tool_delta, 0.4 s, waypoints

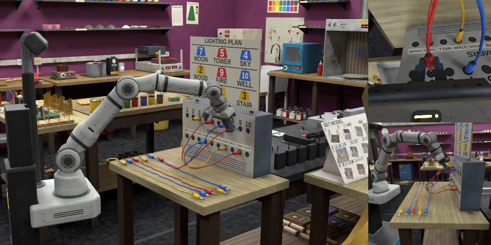R 215 503 2123, 39 87 31, -62 0 78, 16. Base. Camera 1587, 0 22 98, 100 0 0

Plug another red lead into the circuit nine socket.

R495500505500500500484 B500500500
